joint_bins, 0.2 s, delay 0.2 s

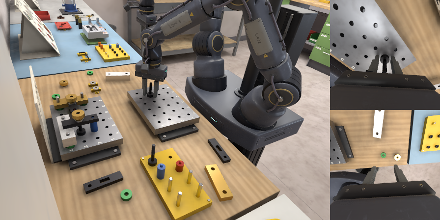R joints -7 -10 -27 115 -25 69 -12, 285 -383 172, 0 0 -100, 0 -100 0, 50. L joints -47 50 -3 91 -14 54 100, 380 -110 60, 0 0 -100, 70 -71 0, 33. Torso joints 528. Base. Camera 733 600 540, -42 -70 -57, -88 46 8

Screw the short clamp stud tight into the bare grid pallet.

128 128 128 128 128 128 128 116 122 130 118 126 139 129 162 76 128 128 128 128
